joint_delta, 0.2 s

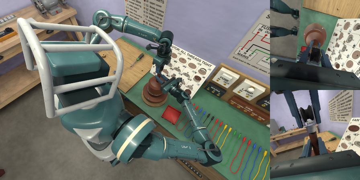R joints 58 53 -79 105 -6 31 -109, 454 -42 262, 16 99 0, 99 -16 -1, 22. L joints 123 1 -114 78 -52 78 155, 453 -42 328, -1 0 -100, 100 1 -1, 35. Torso joints 448. Base. Camera -10 -288 928, 36 37 -85, 67 -74 -3

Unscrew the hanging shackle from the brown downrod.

R500501500501498500497488 L514495485501514490599490 B500500500
